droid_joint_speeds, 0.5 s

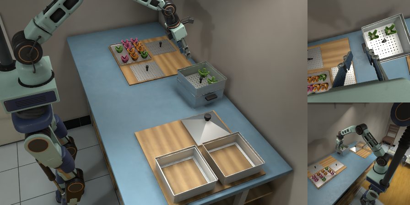R joints -3 46 -6 74 10 37 -10, 743 4 1043, 40 4 -92, 5 -100 -2, 49. Torso joints 446. Base. Camera 118 -1148 1822, 28 71 -65, 93 -37 0

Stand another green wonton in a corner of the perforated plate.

[-0.52, -0.11, -0.20, 0.33, -0.01, -0.05, 0.40, 0.64, 0.000, 0.000, 0.000, 0.000]
